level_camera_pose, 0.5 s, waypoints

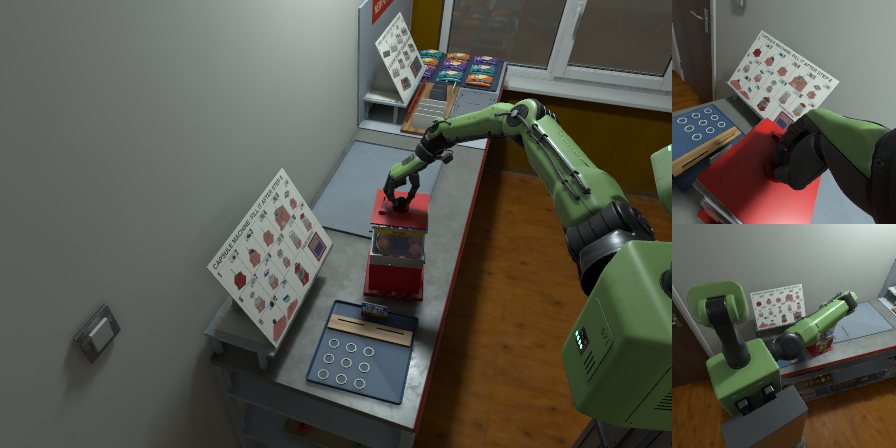R 172 878 1062, 1 99 -16, -100 1 -1, 20, tips 13 31 124, 24 66 125, 6 66 124, -10 43 56. Base. Camera 1210, -1 67 74, 100 2 0
R543719516501599484400501499020t500500500i500500500m500500500r500500500 B500500500

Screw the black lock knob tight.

R543719516501599484400501499027t500496500i501504500m500504500
